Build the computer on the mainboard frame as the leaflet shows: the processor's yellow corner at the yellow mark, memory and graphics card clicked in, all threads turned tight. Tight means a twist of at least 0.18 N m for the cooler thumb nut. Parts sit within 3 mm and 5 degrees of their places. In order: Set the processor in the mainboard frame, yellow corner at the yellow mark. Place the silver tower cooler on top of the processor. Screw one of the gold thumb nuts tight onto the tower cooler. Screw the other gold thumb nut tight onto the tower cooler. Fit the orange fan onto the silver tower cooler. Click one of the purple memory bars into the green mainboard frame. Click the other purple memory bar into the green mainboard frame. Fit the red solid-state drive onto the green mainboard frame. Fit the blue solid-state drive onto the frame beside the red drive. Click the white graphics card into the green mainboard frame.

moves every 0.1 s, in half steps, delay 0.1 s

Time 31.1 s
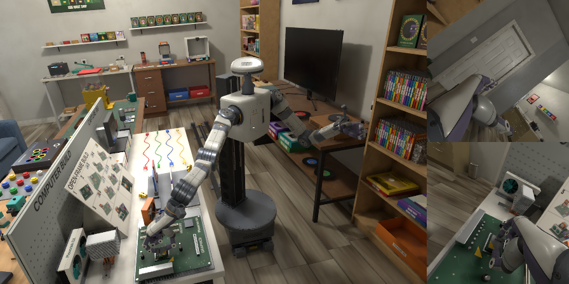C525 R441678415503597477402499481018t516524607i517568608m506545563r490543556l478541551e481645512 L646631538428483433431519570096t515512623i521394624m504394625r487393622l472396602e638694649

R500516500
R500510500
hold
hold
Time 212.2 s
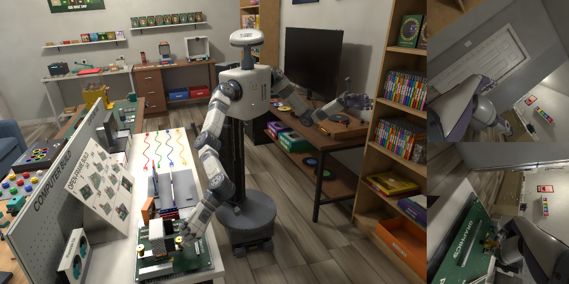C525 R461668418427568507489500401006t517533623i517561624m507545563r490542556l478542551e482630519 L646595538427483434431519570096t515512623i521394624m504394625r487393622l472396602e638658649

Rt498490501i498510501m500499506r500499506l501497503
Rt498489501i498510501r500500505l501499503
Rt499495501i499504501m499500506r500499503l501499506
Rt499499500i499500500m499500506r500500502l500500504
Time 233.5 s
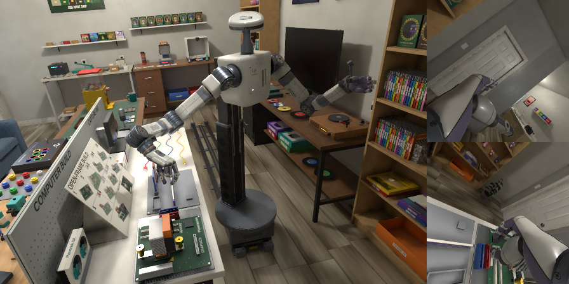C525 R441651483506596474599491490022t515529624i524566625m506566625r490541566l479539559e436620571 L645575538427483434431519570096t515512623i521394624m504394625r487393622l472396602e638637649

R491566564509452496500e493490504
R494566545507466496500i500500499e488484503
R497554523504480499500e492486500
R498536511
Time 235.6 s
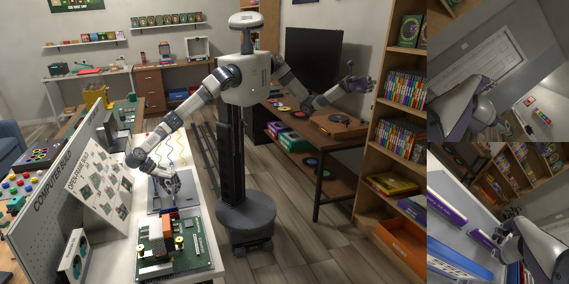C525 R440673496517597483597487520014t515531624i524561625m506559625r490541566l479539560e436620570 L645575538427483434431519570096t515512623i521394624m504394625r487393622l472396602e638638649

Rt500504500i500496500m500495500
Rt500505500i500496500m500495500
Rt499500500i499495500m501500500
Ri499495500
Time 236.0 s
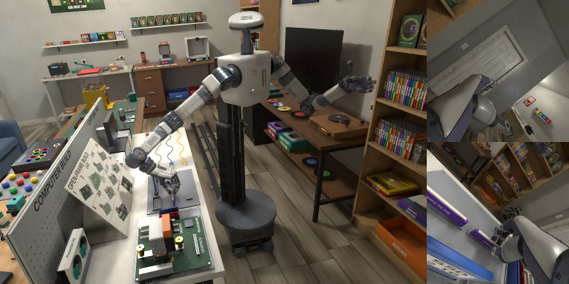C525 R440673496517597483597487520006t515534625i524555625m506554626r490541566l479539560e436620570 L645575538427483434431519570096t515512623i521394624m504394625r487393622l472396602e638638649

Ri500495500m500500499
Rt502520494i498494497m499490496r500500499l500500499
R500500500t505537483i496487492m498482490r500500497l501500497
Rt507547472i495480488m498478486
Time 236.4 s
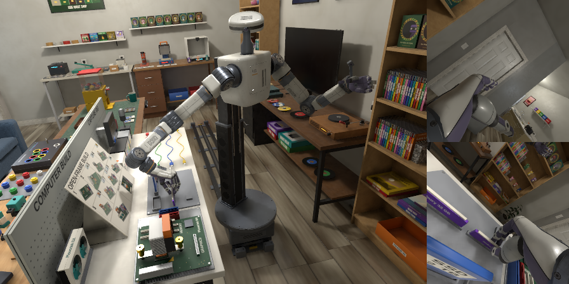C525 R440673496516597483597487520002t515535624i523552625m506553625r490541566l478539559e436620570 L645575538427483434431519570096t515512623i521394624m504394625r487393622l472396602e638638649

Rt507544473i496479488m497477485r500500497
Rr500500497l501500497
hold
Rm497476484r500500497
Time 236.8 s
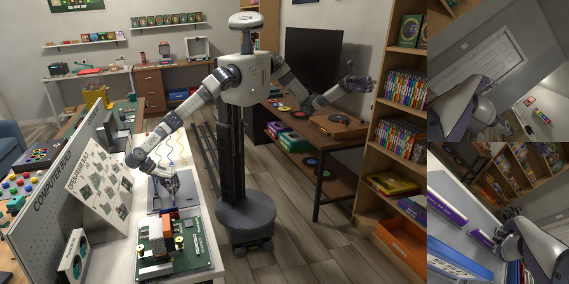C525 R440673496517597483597487520000t515538624i522553625m507553625r490541562l479539556e436620570 L645575538427483434431519570096t515512623i521394624m504394625r487393622l472396602e638638649

Rt507542474r500500497l500500498
R500490500
R500472500i496479489r499501497l500501498
R500456490500508500500
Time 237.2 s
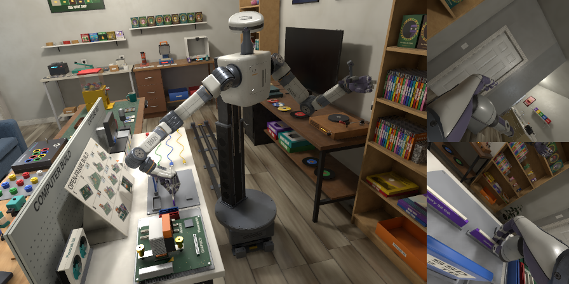C525 R440672496517597483597487520000t515538624i522553625m507553625r491540559l479539553e435619570 L645575538427483434431519570096t515512623i521394624m504394625r487393622l472396602e638638649

R497448472500522500500
R497452453500536500500r500501499l500501499
R496464441500548500500
R496476433500556500500
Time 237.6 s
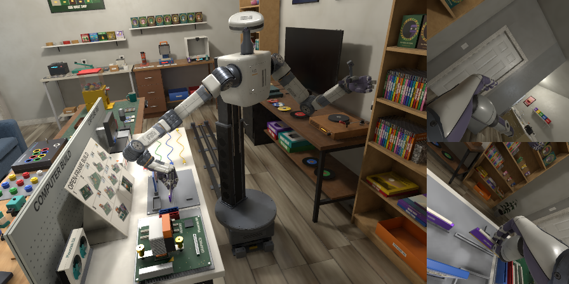C525 R440662489513597480599487503000t515538624i523553625m507553625r490541557l479541552e435618570 L645575538427483434431519570096t515512623i521394624m504394625r487393622l472396602e638638649

R495484429500560500500r500501499l500501499e506506499
R497490429498560500500e505506497
R495494429498560500500
R497496427498560500500
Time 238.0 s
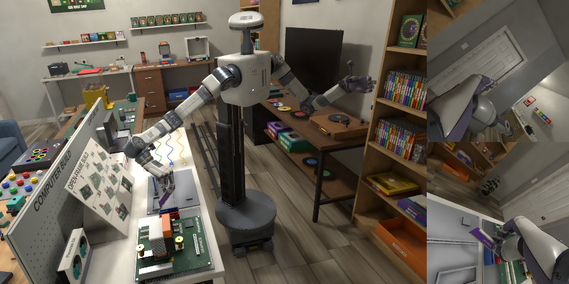C525 R439659477505597477594487468000t515538624i523553625m507553625r490542556l478542551e436619569 L645575538427483434431519570096t515512623i521394624m504394625r487393622l472396602e638637649

R497498427498558500500
R497500427499560502500
R497504427499560502500
R497504427500560502500
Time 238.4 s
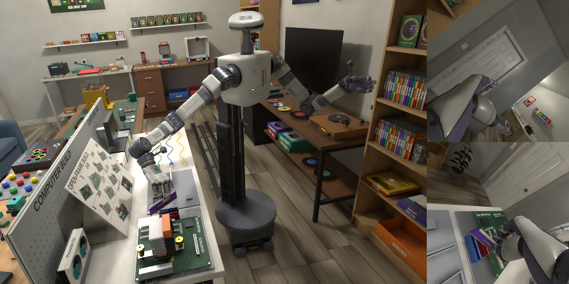C525 R437659460494597477569488429000t515538624i523553625m507553625r490542556l478542551e438620564 L645575538427483434431519570096t515512623i521394624m504394625r487393622l472396602e638637649

R496506425500560502500
R498512426499556502500
R498518426499552502500t506542475m497475483r500501500
R499524436498542500500
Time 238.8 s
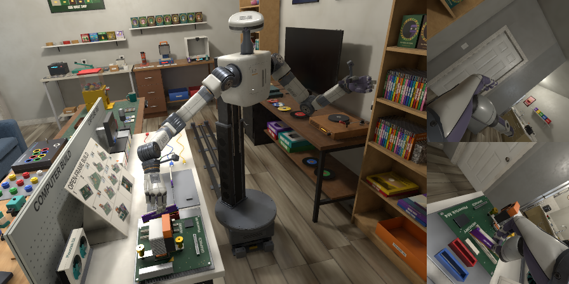C525 R436661445485597482536488407000t515538624i523553625m507553625r490542556l478542551e442618555 L645575538427483434431519570096t515512623i521394624m504394625r487393622l472396602e638637649

R499528455498526500500
R500528475
R500516492500502502500
R500504498
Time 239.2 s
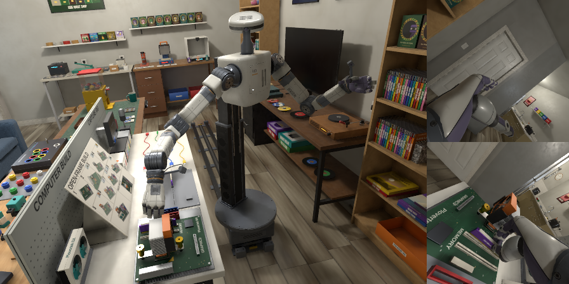C525 R436666437483597484521488403000t515538624i523553625m506553625r490543556l478542551e446618549 L645575538427483434431519570096t515512623i521394624m504394625r487393622l472396602e638637649

hold
hold
R503506497503498503500
R505512495505494505500
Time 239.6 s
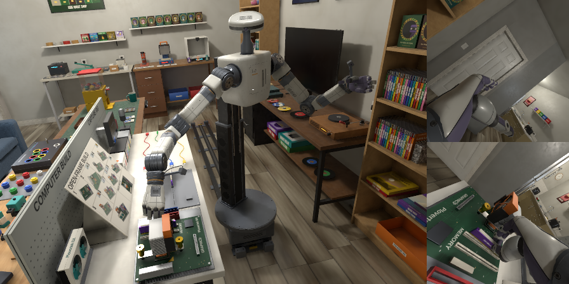C525 R436666437482597484521488403000t515538624i523553625m506553625r490543556l478542551e446618549 L645575538427483434431519570096t515512623i521394624m504394625r487393622l472396602e638637649

R505516495505494505500
R501520498
R500522502
R499522504
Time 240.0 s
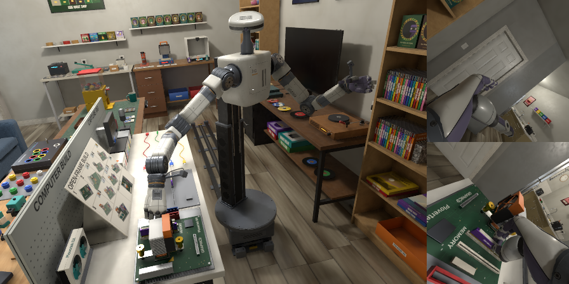C525 R437669436480597486524491403000t515538624i523553625m506553625r490543556l478542551e447618547 L645575538427483434431519570096t515512623i521394624m504394625r487393622l472396602e638637649

R499522504
hold
hold
R499528502
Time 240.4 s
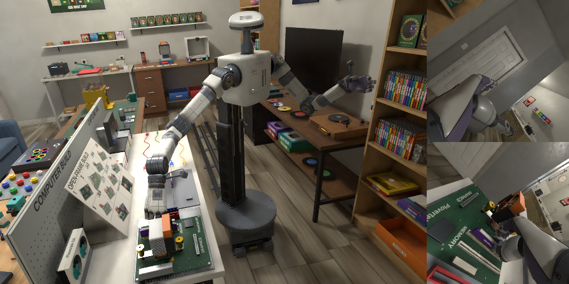C525 R437669436480597485524490403000t515538624i523553625m506553625r490543556l478542551e448618547 L646575539427483434431519570096t515512623i521394624m504394625r487393622l472396602e638637649

R499536504
R499542504t506541475i496480489m497475482
R499548504t507543473m498477485
hold
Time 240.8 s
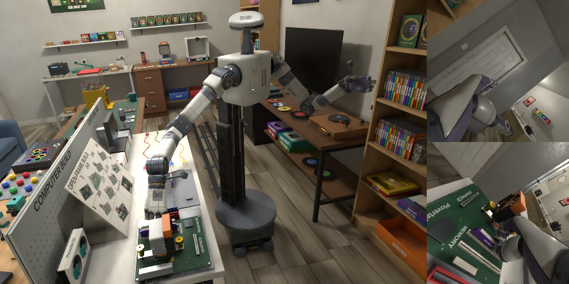C525 R437670436480597484524489404000t514538624i522553624m506552625r490543556l478542551e448618546 L646575539427482434431519570096t515512623i521394624m504394625r487393622l472396602e638637649

hold
hold
R498550507
R498556509
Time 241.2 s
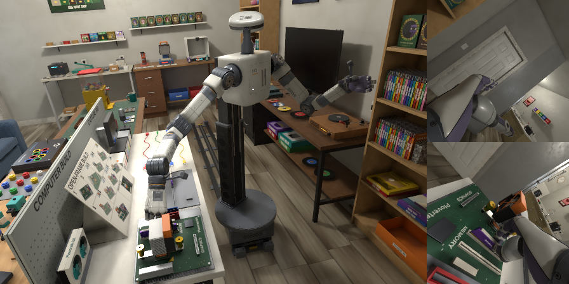C525 R437670436480597484524489404000t514538623i522553625m506553625r490543556l478542551e449618546 L646575539427482434431519570096t515512623i521394624m504394625r487393622l472396602e638637649

R497556511
R495562512
R495564512
hold
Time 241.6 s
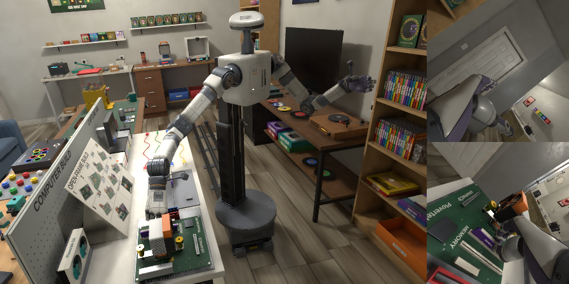C525 R437671436479596483524488404000t514539623i522554625m506554625r490543556l478542551e449619547 L646575540427482434431519570096t515512623i521394624m504394625r487393622l472396602e638637649

Rt508541474i496478488
hold
hold
R496552509
R498540507
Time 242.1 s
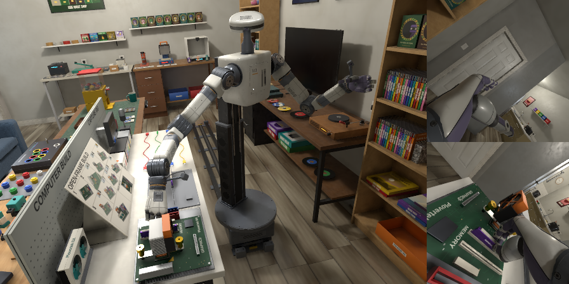C525 R437671436479596483524488404000t514539623i524554625m506554625r490543556l478542551e449619547 L646575540427482434431519570096t515512623i521394624m504394625r487393622l472396602e638637649

R497526505
R499514502e492494502
R499504502
R500494502 L499500496
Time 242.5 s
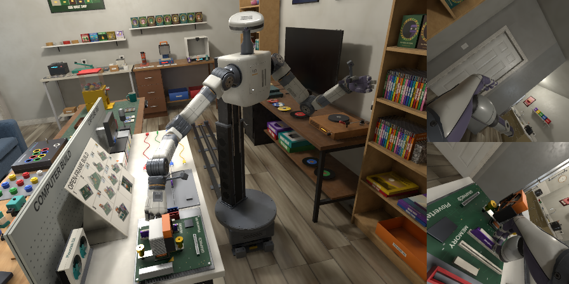C525 R437671436480597485524490403000t515539623i524554625m506554625r490543556l478542551e448618547 L646575538427483434431519570096t515512623i521394624m504394625r487393622l472396602e638638649

R500494502
hold
R500494502i494479489
hold
hold
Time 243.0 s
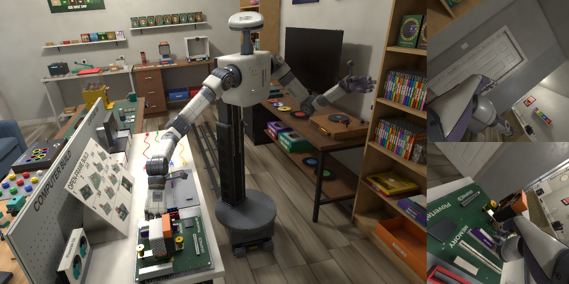C525 R437670436480597486524491403000t515539623i524554625m506554626r490543556l478542551e447618547 L645575538427483434431519570096t515512623i521394624m504394625r487393622l472396602e638637649

R500498500
R500500500t504533483i496483492m499481489
Rt501512496i499494498m500493497
R500502502t500499500i499501500m500501500
Rt500497500i499503500m500503500
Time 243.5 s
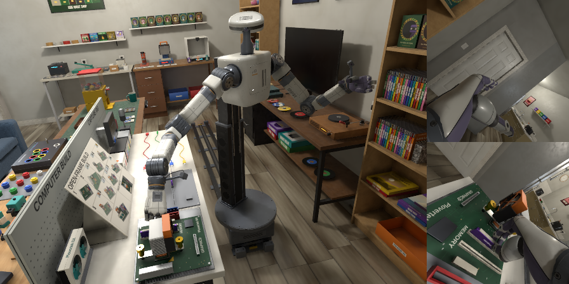C525 R437670436480597486524491403001t516538624i526554625m506554626r490543556l478542551e447617547 L646575538427483434431519570096t515512623i521394624m504394625r487393622l472396602e638637649

R500502502t500496500i500505500m500505500
Ri500504500m500504500
Rt500498500
Rm500503500r500498503l500498504
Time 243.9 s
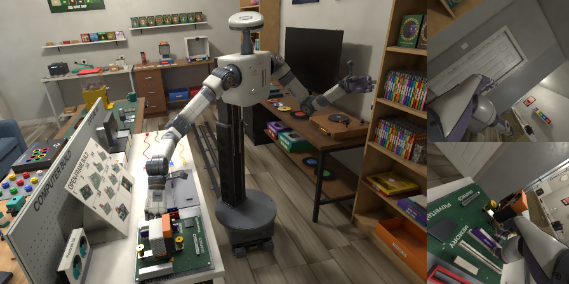C525 R437670437480597486524491403011t515534624i524559625m506559626r490543556l478542551e447618547 L646575538427483434431519570096t515512623i521394624m504394625r487393622l472396602e638638649

Rr500499503l500499503
hold
Rr500500502l500500502
Rm500501500
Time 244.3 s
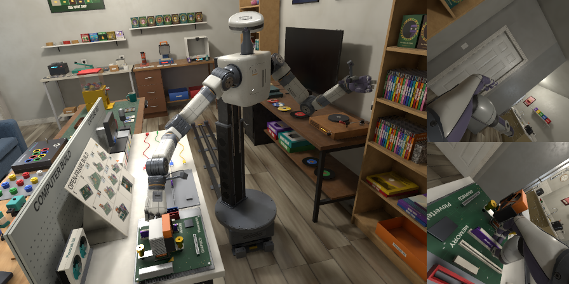C525 R437671437480597486524491403012t516533624i524560625m506560626r490542560l478540554e447618547 L645575538427483434431519570096t515512623i521394624m504394625r487393622l472396602e638638649

Rr500500502
Rm500502500r500500502l501500501
R500490500t500494500i500506500m500509499l501499503
R500472500m500510499r500500502
R499456513500504498500t500495501m500511500r500500502
R499448537500510498500m500510501l500500502
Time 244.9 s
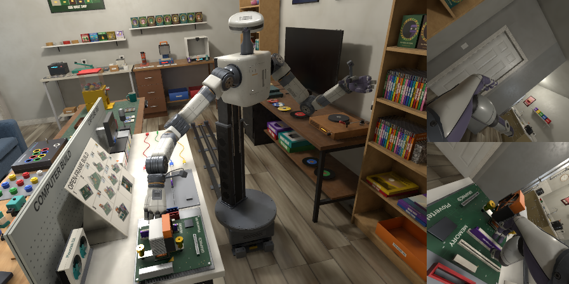C525 R436668437480597486524491403020t515528624i524565625m506563623r490542563l479539558e446617548 L645575538427483434431519570096t515512623i521394624m504394625r487393622l472396602e638638649

R498458568501522498500m500508501r500500502
R494472594501538496500m500499501
R493482607501550494500m500496501r500499501
R492488611500556492500m500495500
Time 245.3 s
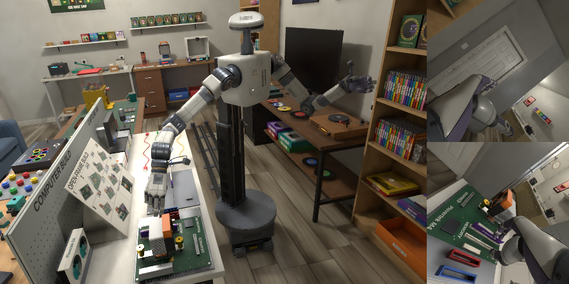C525 R436660455481598491500490400026t515527625i524566625m506570625r490542565l478539559e440623565 L646575538427483434431519570096t515512623i521394624m504394625r487393622l472396602e638638649

R494492609498556492500r500499501
R494496609498558492500m500498500
R495498608498558492500
R495500608498558492500
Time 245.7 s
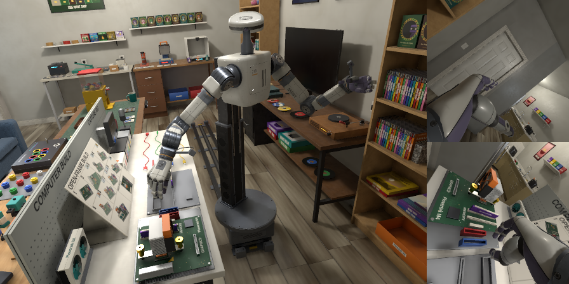C525 R435658477484599495461489409024t515527625i524566625m506567625r490541566l478539559e443633582 L646575538427483434431519570096t515512623i521394624m504394625r487393622l472396602e638638649

R496504610498556492500
R496504612496556493500
R496506612497556495500
R496506610495558495500e544530563
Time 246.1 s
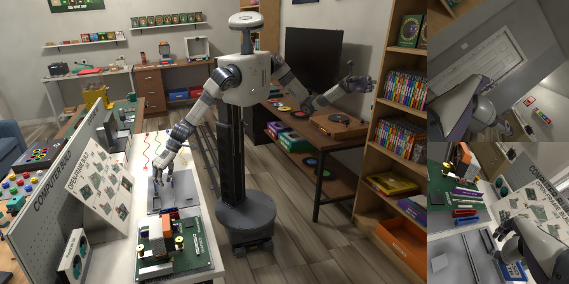C525 R434658499487599498429489431024t515527625i524566625m506566625r490541566l478539559e451641596 L646575538427483434431519570096t515512623i521394624m504394625r487393622l472396602e638638649

R498510610495558495500e548528562
R498512610495558495500e552526561
R497518608495552497500
R498522601496544499500
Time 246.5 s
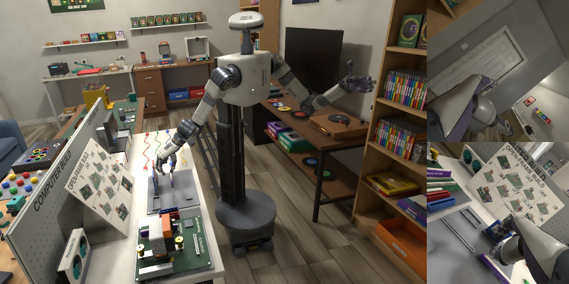C525 R433660521489599497407489464024t515527625i524566625m506566625r490541566l478539559e461646609 L646575538427483434431519570096t515512623i521394624m504394625r487393622l472396602e638637649

R500528582498532499500
R499532556500520498500
R499528531
R499516513
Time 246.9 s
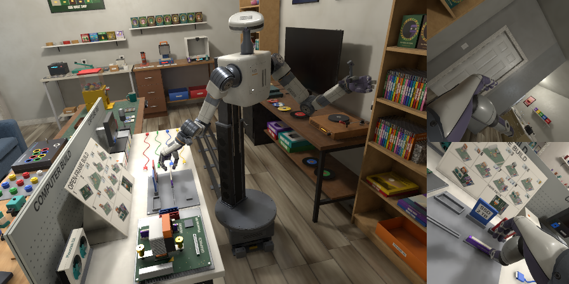C525 R432666534489599497403489479024t515527625i524566625m506566625r490541566l478539559e470648619 L646575538427483434431519570096t515512623i521394624m504394625r487393622l472396602e638637649

hold
hold
R500500498500502500500
hold
R500502500500500500500
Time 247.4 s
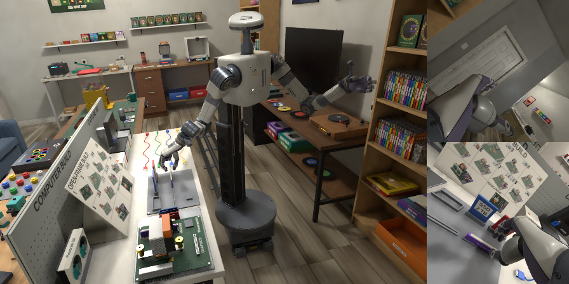C525 R432666534489599498403489479024t515527625i524566625m506566625r490541566l478539559e470648619 L646575538427483434431519570096t515512623i521394624m504394625r487393622l472396602e638637649

hold
hold
R501516498500498500500
R503530497e505498511
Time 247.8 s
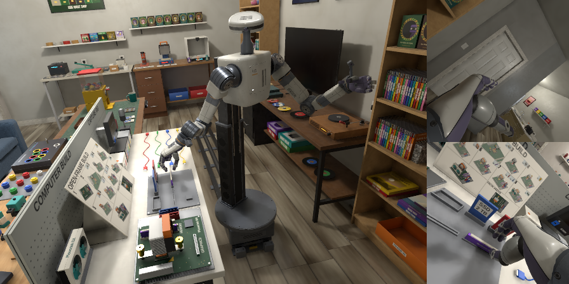C525 R432667534489599497403489479024t515527625i524566625m506566625r490541566l478539559e470648620 L646575538427483434431519570096t515512623i521394624m504394625r487393622l472396602e638637649

R503536497500498502500
R500528498
R500518500
hold
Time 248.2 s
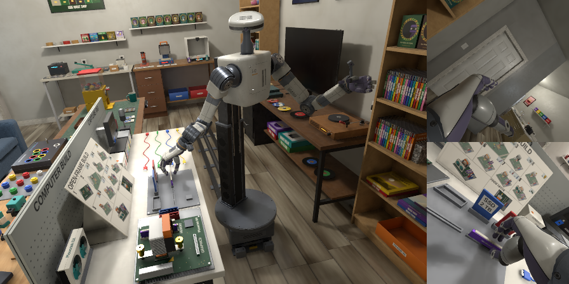C525 R432673534489599498403488478024t515527625i524566625m506566625r490541566l478539559e471648621 L646575538427483434431519570096t515512623i521394624m504394625r487393622l472396602e638637649

hold
Rt500505500i499495500m500495500
hold
Rt500505500m500495500
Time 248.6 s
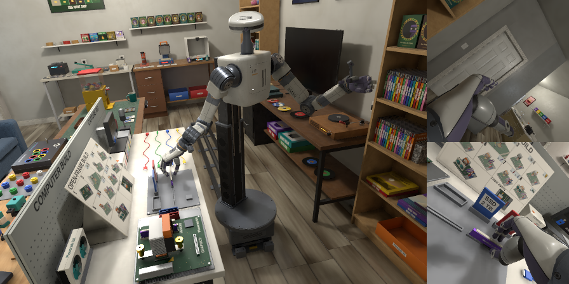C525 R433673534489599498403488478017t515530625i524562625m506563626r490541566l478539559e472648621 L646575538427483434431519570096t515512623i521394624m504394625r487393622l472396602e638637649

Rt500505500i500495500m500494500
Rt500505500i500496500m500495500
Rt500505500i500495500m500494500
Rt500505500i500495500m500494500
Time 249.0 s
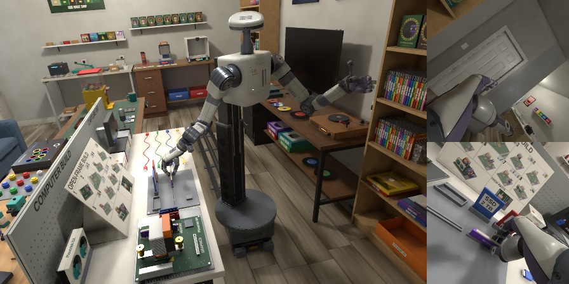C525 R433673534489599498403488478006t516536625i523557625m506557626r490541566l478539559e472648621 L646575538427483434431519570096t515512623i521394624m504394625r487393622l472396602e638637649

Rt499505500i500495500m500494500
Rt499500499m500500499
Rt502519493i498492497m499491495r500500499l500500499
Rt505536481i496485492m499484489r500500497l501500497
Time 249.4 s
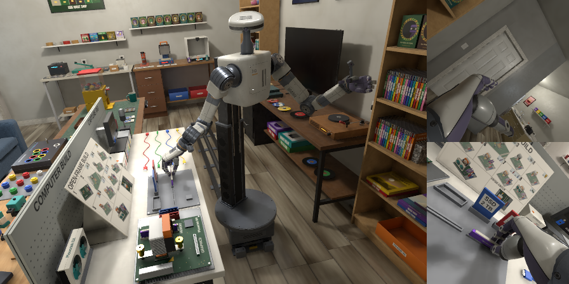C525 R433673534489599498403488478003t515536625i524554626m506554626r490541566l478539559e472648621 L646575538427483434431519570096t515512623i521394624m504394625r487393622l472396602e638637649

Rt507547471i495479488m498478486
Ri496478488m499478486r500500497
Rt508544472r500500497l501500498
Rt507543472l500500498
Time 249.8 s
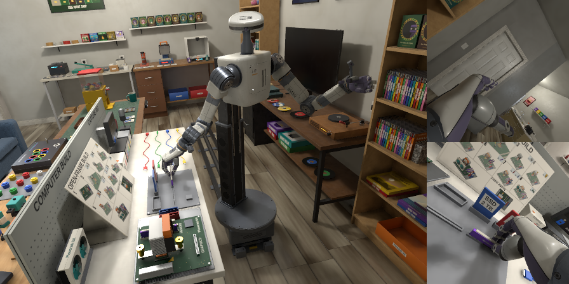C525 R433674534489599498403488478000t515539624i523554625m506554625r491541562l479539556e472648621 L646575538427483434431519570096t515512623i521394624m504394625r487393622l472396602e638637649

Rr499500497l500500498
Rr499500497l500500498
hold
R500490502t506543473r500501497l500501498
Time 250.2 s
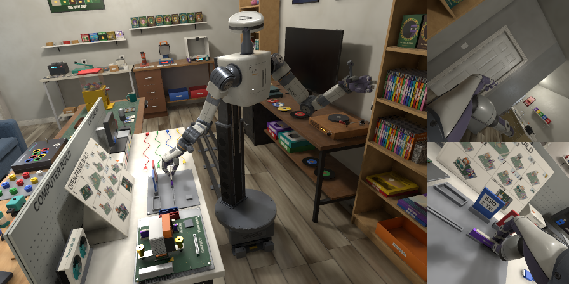C525 R433673534489599498403488478000t515539624i523554625m506554625r490540559l479539554e472648621 L645575538427483434431519570096t515512623i521394624m504394625r487393622l472396602e638637649

R503472505
R515450509500494500500
R530434515500486500500r500501499l500501499
R540434496500474500500e475486508
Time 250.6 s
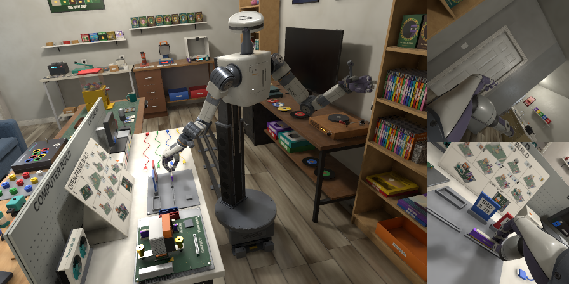C525 R435665535489599497404488474000t515539624i523555625m506554625r490541557l478541552e470647623 L645575538427483434431519570096t515512623i521394624m504394625r487393622l472396602e638637649

R541442457500460500500e456486478
R531458414500450500500r500502499l500501499e440488449
R519478392500448500500e441488434
R511490384500446498500
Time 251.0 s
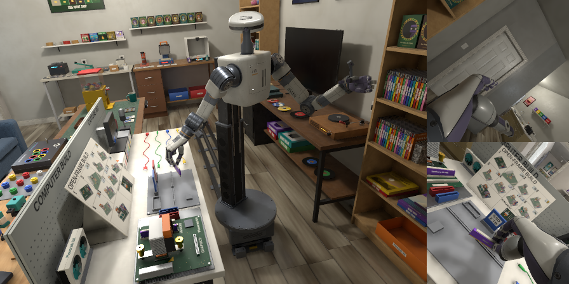C525 R442656522490599494417488446000t515539624i523555625m506554625r490543556l478542551e460644615 L646575538427483434431519570096t515512623i521394624m504394625r487393622l472396602e638637649

R507496385500444498500
R501500386498444500500
R499504385498444500500
R497508386498446500500
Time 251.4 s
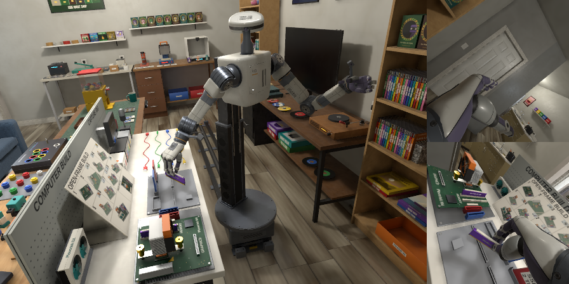C525 R443655501492599491440488421000t515539624i523555625m506554625r490543556l478542551e452641604 L646575538427483434431519570096t515512623i521394624m504394625r487393622l472396602e638637649

R496508384498446499500
R493510386498446499500
R490512385498444500500
R485516386498444500500
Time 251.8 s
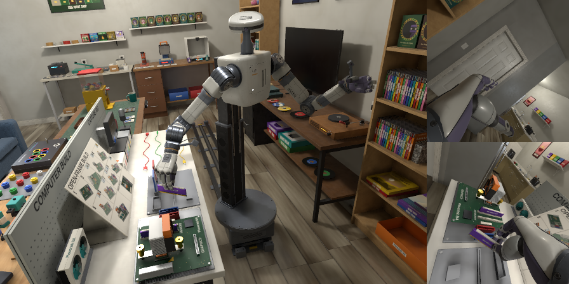C525 R443658475497599489479489403000t515539624i523555625m506554625r490543556l478542551e441631585 L646575538427483434431519570096t515512623i521394624m504394625r487393622l472396602e638637649

R481518387500444500500
R473522391498450499500
R466524395498458499500
R465526416498472499500
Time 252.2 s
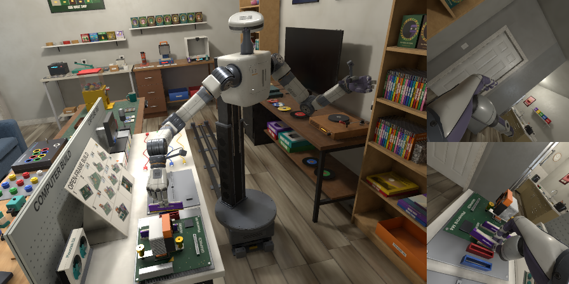C525 R438662453502599489514489402000t515539624i523555625m506554625r490543556l478542551e439620564 L645575538427483434431519570096t515512623i521394624m504394625r487393622l472396602e638637649

R471526441498486500500
R482522469498494500500
R491512488
hold
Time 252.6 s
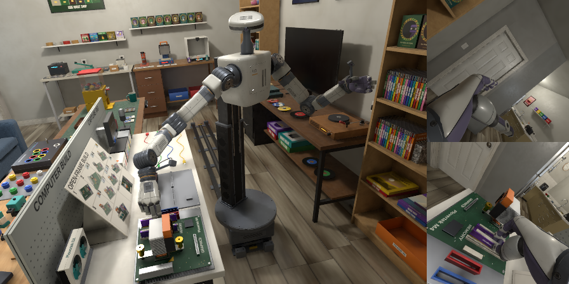C525 R434666445503599488521488403000t515539624i523555625m506554625r490543556l478542551e442617554 L646575538427483434431519570096t515512623i521394624m504394625r487393622l472396602e638637649

hold
hold
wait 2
R500500502
hold
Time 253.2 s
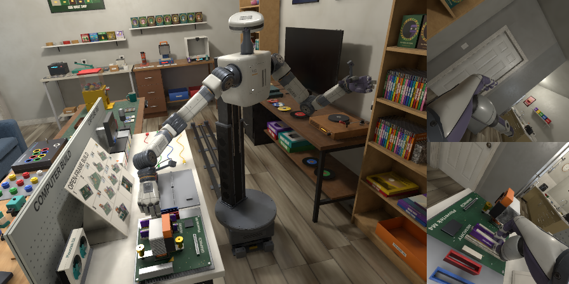C525 R434666445503599488521488403000t515539624i523555625m506554625r490543556l478542551e442617553 L646575538427483434431519570096t515512623i521394624m504394625r487393622l472396602e638637649

R499500502
hold
hold
hold
R501506496503498503500
